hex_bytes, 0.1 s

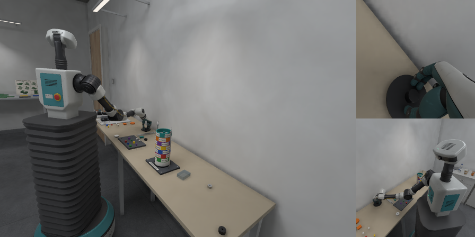R -296 583 1700, 0 100 0, 54 0 84, 41, tips 15 19 124, 24 75 126, 7 74 126, -10 41 66, -22 39 59. Base. Camera 609, 2 26 97, 100 -7 0

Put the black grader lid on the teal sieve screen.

800800800800800800A6280183D8007FF7AD8008007B47FF800800800800800800800800800
